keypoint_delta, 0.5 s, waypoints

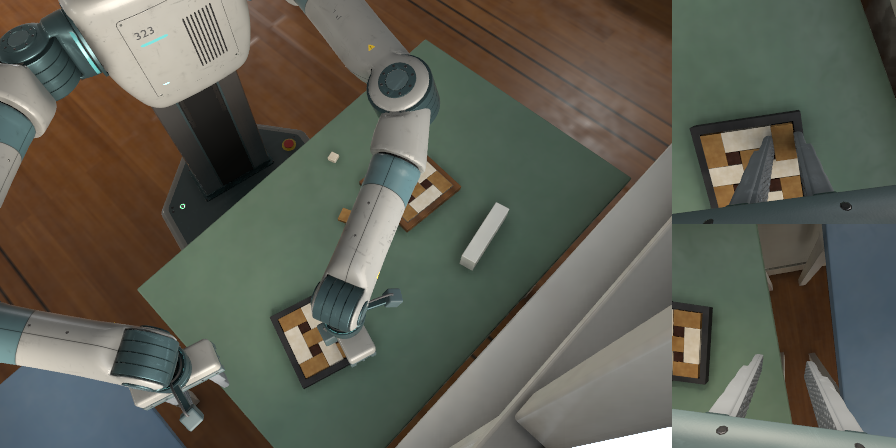R -311 983 153, 0 100 0, -89 0 -45, 57. L -62 1062 244, 0 100 0, 45 0 -89, 28. Base. Camera 1096, -8 90 42, 100 8 0

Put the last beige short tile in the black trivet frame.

R500500500500500500500500500 L500503500504500492495500509 B500500500
